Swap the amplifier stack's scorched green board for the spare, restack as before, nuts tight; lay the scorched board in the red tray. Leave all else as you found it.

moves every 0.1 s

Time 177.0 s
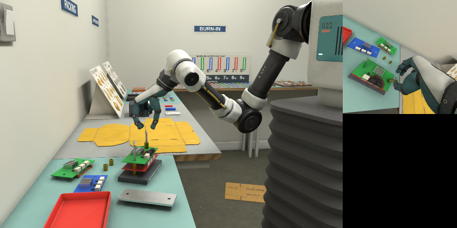C512 R482559481500600500403500523025t515527624i524567625m507567625r490540566l478539560e565557503

hold
hold
R501510498
R501521498
R502532498501501500500
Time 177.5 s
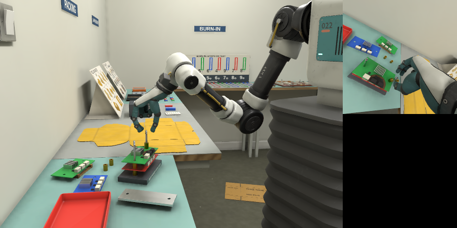C512 R482563481500600500403500523025t515527624i524567625m507567625r490540566l478539560e567558503

R501532499
R501527499
R501518500
R501508499
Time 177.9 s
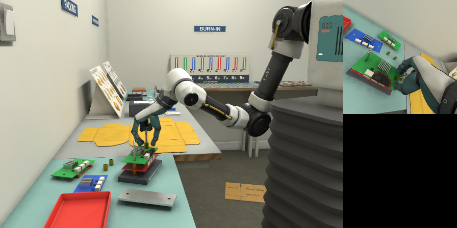C512 R482574481500600501403500524025t515527624i524567625m507567625r490540566l478539560e573560502

R501502499
hold
hold
Rt500504500i500496500m500496500
hold
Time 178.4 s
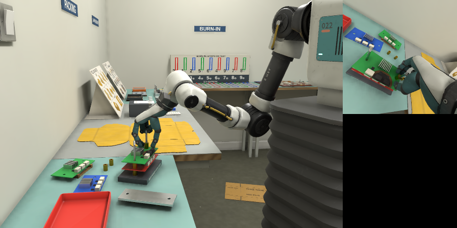C512 R482575481500600501403500524021t515529624i524565625m507565625r490540566l478539560e574560502

Ri500496500m500496500
Rt500503500i500496500m500496500
Ri500496500m500496500
Rt500503500i500495500m500495500
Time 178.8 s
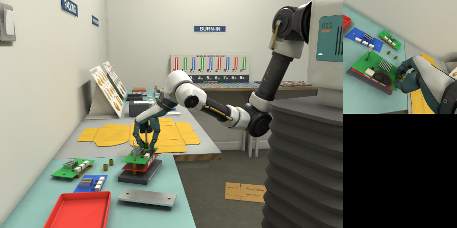C512 R482575481500600501403500524013t515532624i524560625m507560625r490540566l478539560e574560502

Rt500503500i500495500m500495500
Rt500503500i499495500m500495500
Rt500503501i499500500m499500500
Rt500501500i499499499m499499499
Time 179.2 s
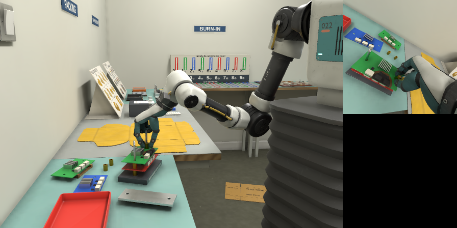C512 R482575481500600501403500524009t515534625i524558626m506557626r490540566l478539560e574560502

Rt500505498i499496498m500497498r500500498l500501499
Rt500506498r500500497l501500497
R501492499t500503499i500497499m500497499r500500497l501501497
R501479499r500500497
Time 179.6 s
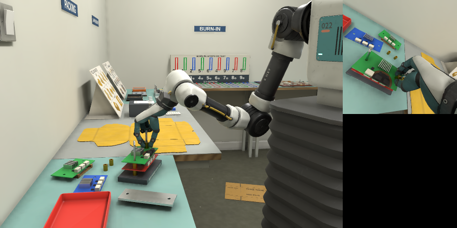C512 R482574481500600501403500524007t515535624i524558625m506557625r490540563l479539557e574560502

R501467499i499497499r500500497l500501498
R501461499l500501498
R501468499r500501498
R501481499l500500499
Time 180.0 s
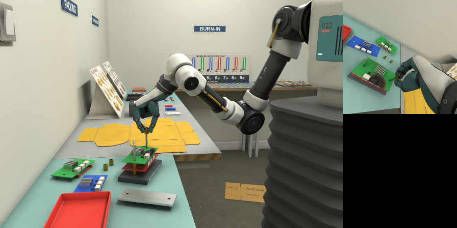C512 R482562481500600501403500524007t515535624i523557625m506556625r490541560l479541554e567558502

R501493499m500499500
Rt499503499
hold
R501498499
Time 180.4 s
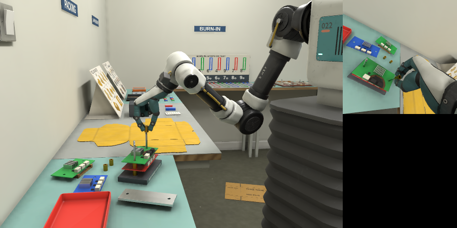C512 R482561481500600501403500524007t515535624i523557625m506556625r490541560l478540554e566557502

R501492499
R502486501
R507484508
R513489518
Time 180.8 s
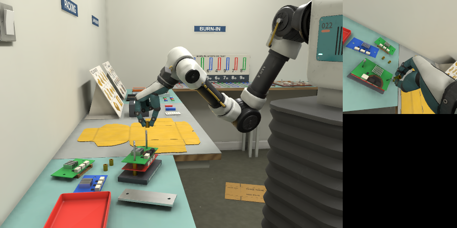C512 R483557483500600501403500524007t515535624i523557625m506556625r490541560l478540554e565556504

R519502526
R521515529
R518531522
R512540513
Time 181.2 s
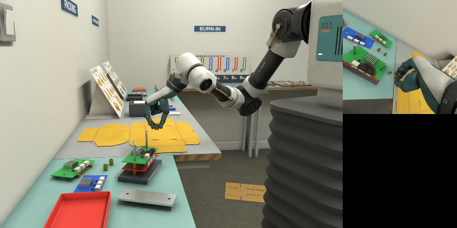C512 R490565493500600501403500524007t515535624i523557625m506556625r490541560l478540554e572547530

R506547505
R503547502
R501542501
R501536500
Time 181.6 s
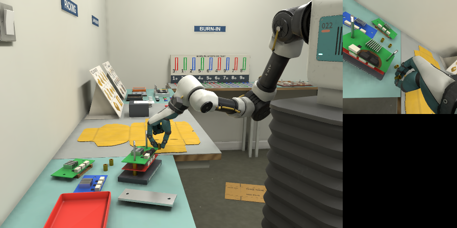C512 R491582494500600501403500524007t515535624i523557625m506556625r490541560l478540554e583551527

R501527500i500498500m500498499
R501520499
R500513499
R500509499
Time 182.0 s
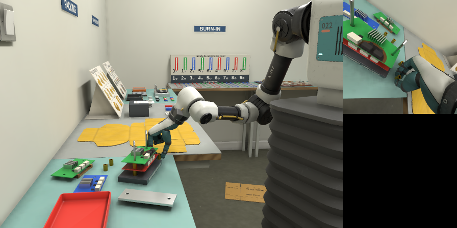C512 R491590494500600501403500524007t515535624i524557626m506556625r490541560l478540554e587554523

hold
hold
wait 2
R500499499
R499500498
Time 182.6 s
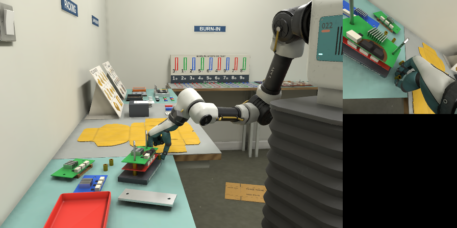C512 R491591494500600501403500524007t515535624i524557625m506556625r490541560l478540554e587555523

hold
Rt500506498i500497499m500497499r500501499l501501499
R500499499
Rr500501498
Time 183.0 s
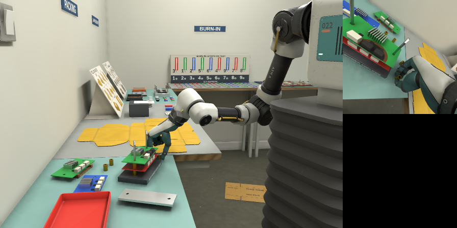C512 R491591494500600501403500524006t515535624i524556625m506555625r490542559l479541553e587555522

Rt500506498l500500499
Rt500503499i499499499m500498499r500500499
Rt500499500i499500500m500499500r500500501l500500501
Rt500498500i500502500m500502500l500500501
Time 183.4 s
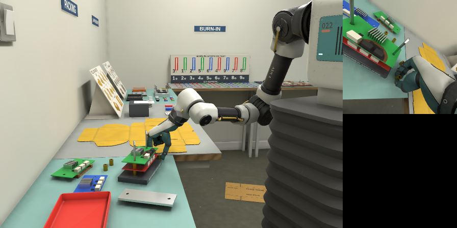C512 R491591494500600501403500524007t515534624i524557625m506555625r490542558l478541553e587555522

Rt500496500i501504500m500505500r500500501
Rt500490500i501513500m500514500r500499502l500500501
Rt500478500i500523500m500524500r500500502l500500502
Rt500473500i499529500m500527500r500500502
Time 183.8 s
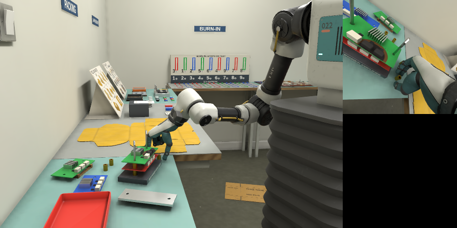C512 R491591494500600501403500524032t515523624i525570625m506570625r490542560l478541554e587555522

Rt500481500m500520500r500500502l501498504
Rt500490500
Rm500504500r500500502
Rr500500502l500500502
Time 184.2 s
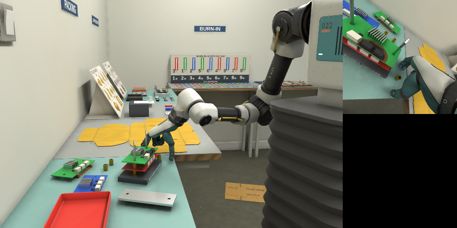C512 R491591494500600501403500524072t515503624i524591625m506590625r490542563l479539558e587555522

hold
Rr500499501l500500501
R500498499r500499501
R500493499
R500485499r500499501
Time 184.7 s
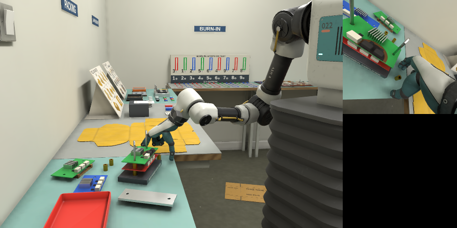C512 R491591494500600501403500524073t515503624i524591625m507590625r490541565l479539560e587555523

R500475499
R500467498
R498457495500499501500
R496450490500499502500
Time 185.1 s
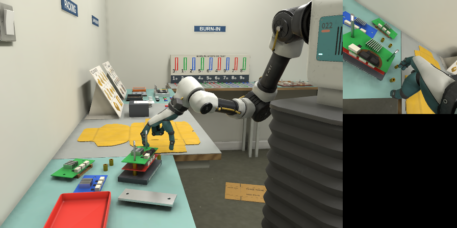C512 R491579494500600501403499523073t515503624i524591625m507590625r490540566l479539560e582552527

R492450480
R487457469501500502500
R482470458
R479484451501500502500
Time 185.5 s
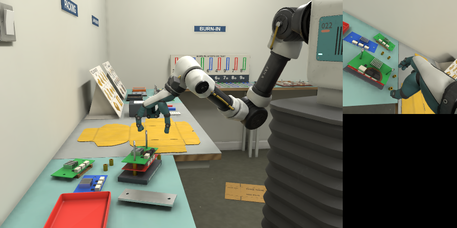C512 R486563484496600501403496523073t515503624i524591625m507590625r490540566l479539560e572557509

R480495451
R484502460500500502500
R489503473
R495501488500500501500
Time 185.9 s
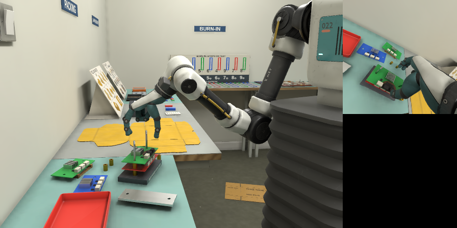C512 R479563468495600501403495523073t515503624i524591625m507590625r490540566l479539560e569560481

hold
hold
hold
hold
hold
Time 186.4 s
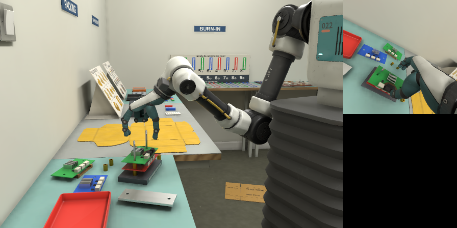C512 R479562467495600501403495523073t515503624i524591625m507590625r490540566l479539560e569560480

R502499499
hold
hold
hold
R502508500
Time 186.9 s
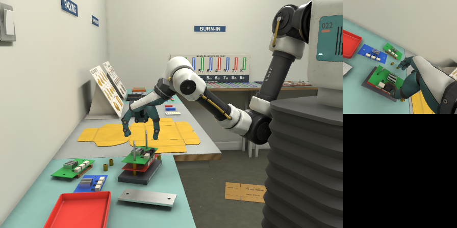C512 R479563467495600501403495523073t515503624i524591625m507590625r490540566l479539560e569560480

R502517500
R502526501501500500500
R502526500
R502522500
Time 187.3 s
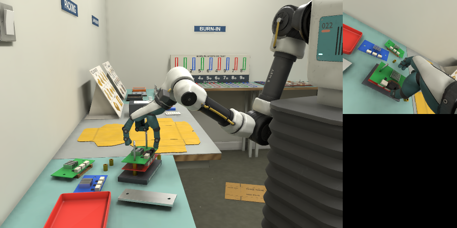C512 R479571468495600502403495523073t515503624i524591625m507590625r490540566l479539560e573561482

R501514499
R500506499
hold
R501499500
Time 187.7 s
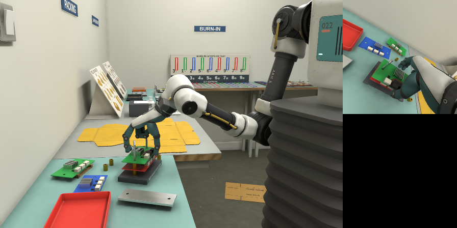C512 R479576467495600502403494523073t515503624i524591625m507590625r490540566l479539560e575562482

hold
hold
hold
Rt500507500i500493500m500494500
Rt500513500i500487500m500488500
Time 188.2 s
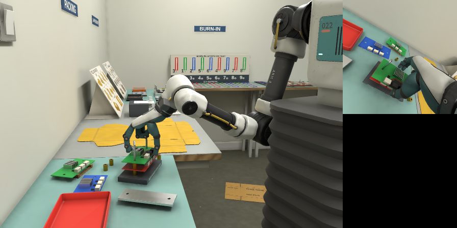C512 R479576468495600502403494523065t515507624i524587625m506587625r490540566l479539560e575562482

Rt500513500i500487500m500488500
Rt500503500i500498500m500499500
Rt501509500i500498500m500499499r500500498l500500498
Rt501516499i499495500m500496499r500500497l501500497
R501498499t501518498i499492499m499493498r500500497
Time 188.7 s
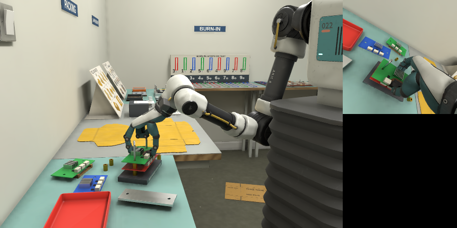C512 R479576468495600502403494523056t515512625i524583625m507583625r490540564l479539558e575562482

R501495499t501518497i499490499m499491498r500500497l501501497
R501492499i499489499m500490498r500500497
Rm500491499r500500497l500500498
Rr500500497l500500498
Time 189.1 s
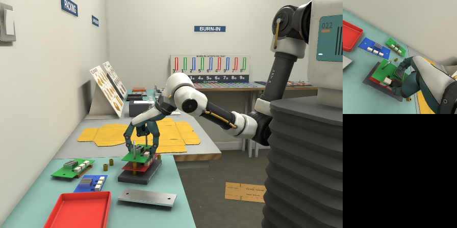C512 R479574468495600502403494523055t515512624i523582625m506582625r491540560l479540555e575562482

R501497499
Rt501518498r500501498l500501498
hold
hold
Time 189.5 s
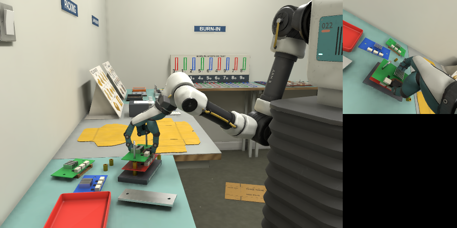C512 R479574467495600502403494523055t515512624i523582625m506582625r491541558l479541552e575562482

R500496500r499501499l500501499
R500493500500499501500
R500486500
R501481500r500501499l500500499
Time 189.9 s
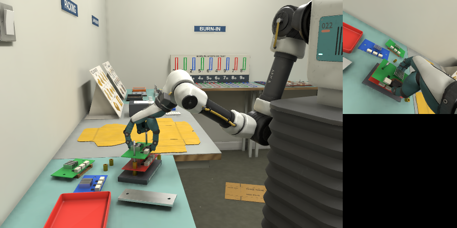C512 R479571468494600502403494522055t515512624i523582625m506582625r490541557l478542552e574562482

R501478499
R501478499
R501478499
R501477499
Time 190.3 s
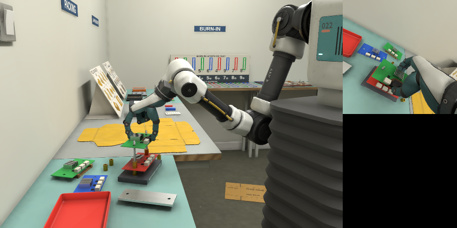C512 R479563468494600502403493522055t515512624i523582625m506582625r490542556l478542551e570560481

R501478499
R500480497
R496483488500499499500
R491487475500497499500
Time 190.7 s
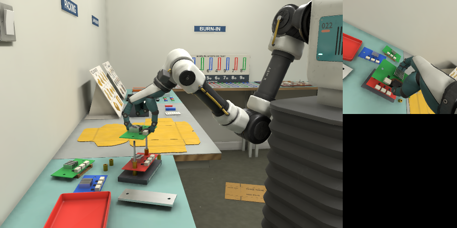C512 R478556465494600501402494521055t515512624i523582625m506582625r490542556l478541551e566559477

R485492461500495500500
R481497452500494501500
R479499448500494500500
R479499448500494500500
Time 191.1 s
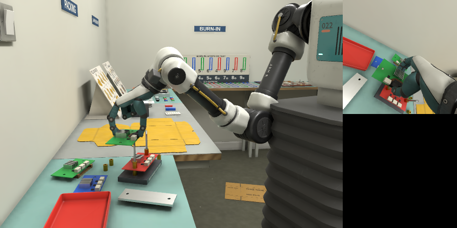C512 R471555447495600501401495514055t515512624i523582625m506582625r490542556l478541551e562554461

R479498448500494501500
R479499449500494501500
R479499447500494501500
R480500448500494500500t500518498r500501500
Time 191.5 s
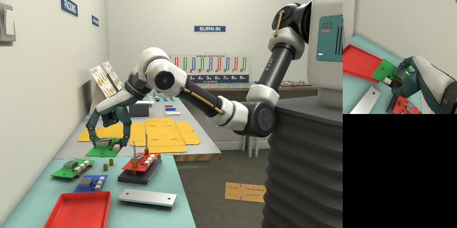C512 R462556427494600501400494506055t515512624i523582625m506582625r490542556l478541551e558546448

R480504448499494500500
R480509451499494501500
R481519454499494501500
R484528458499494501500
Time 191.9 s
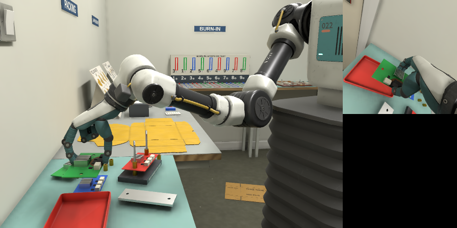C512 R454561408494600501400494498055t514512624i523581625m506582625r490543556l478541551e552537440

R488539468500494500500
R492544478500494501500
R495543488499495501500
R498536495499496501500
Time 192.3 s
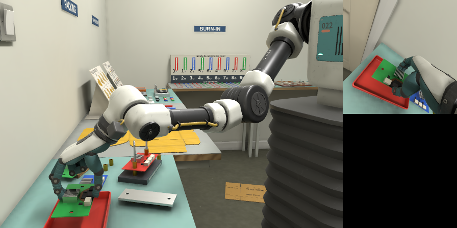C512 R451578399494600500401494490055t514512624i523581625m506582625r490543556l478541551e549534439

R500522499
hold
hold
hold
hold
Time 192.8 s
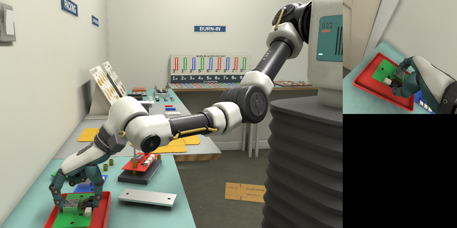C512 R451582399494600500401494489055t514512624i523581625m506582625r490543556l478541551e549534440

hold
R501498501
hold
hold
R501497500
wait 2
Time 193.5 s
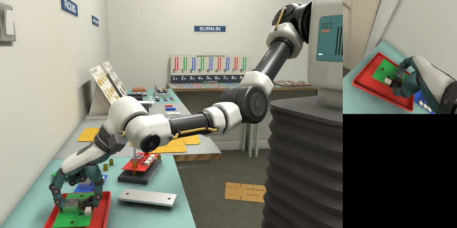C512 R451582400494600500401494489055t514512624i523581625m506582625r490543556l478541551e549534440

R500508499
R499518499
R500521500500500499500
R500515500
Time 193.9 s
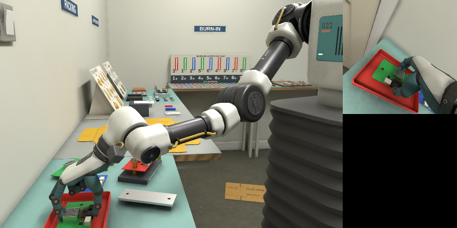C512 R450588400495600500401495489055t514512624i523581625m506582625r490543556l478541551e548534440

hold
R501501499
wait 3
R501498500t501509500i500495500m500496500
Rt501500500i500499500m500499500
Rt500498500i500502500m500502500
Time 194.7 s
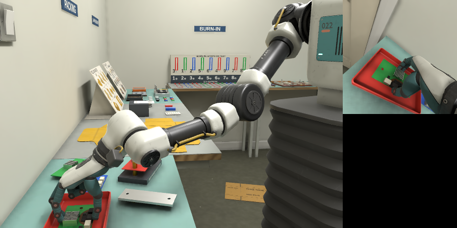C512 R450590399495600500401495489057t514510624i523582625m506582626r490543556l478541551e547533440

Rt500496500i500504500m500504500
Rt500492500i500509500m500509500r500499502l500499501
Rm500507500r500498504l501497503
Rt501496500i500504500r500499503l501498505
